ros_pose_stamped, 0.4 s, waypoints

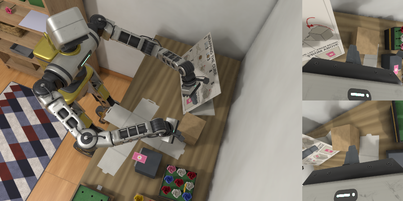R 649 -83 190, 42 39 -82, 11 -92 -38, 0. L 665 117 192, 47 -23 -85, -18 -97 16, 0. Base. Camera 662 -543 1290, -17 45 -88, 91 41 4
right_pose: {position: {x: 0.6489, y: -0.0827, z: 0.1896}, orientation: {x: -0.955, y: -0.010, z: -0.220, w: 0.200}}
right_gripper: {position: 0.0000}
left_pose: {position: {x: 0.6648, y: 0.1172, z: 0.1916}, orientation: {x: 0.960, y: -0.067, z: 0.252, w: 0.102}}
left_gripper: {position: 0.0000}
base: {forward: 0.0000, left: 0.0000, turn_left: 0.000}

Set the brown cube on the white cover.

right_pose: {position: {x: 0.6924, y: -0.0706, z: 0.1618}, orientation: {x: -0.954, y: -0.006, z: -0.225, w: 0.200}}
left_pose: {position: {x: 0.7060, y: 0.1064, z: 0.1649}, orientation: {x: 0.955, y: -0.068, z: 0.268, w: 0.103}}
base: {forward: 0.0002, left: 0.0000, turn_left: 0.000}
